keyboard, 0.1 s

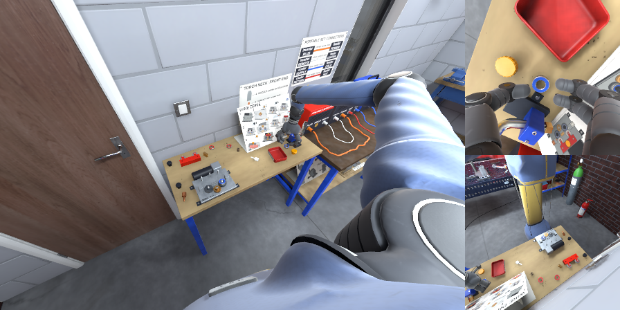R 372 783 861, 0 100 -1, -85 1 53, 40, tips 0 -32 159, 15 31 161, -15 30 160. Base. Camera 816, 0 72 69, 100 0 0

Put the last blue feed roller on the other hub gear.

> d2 f8 s1
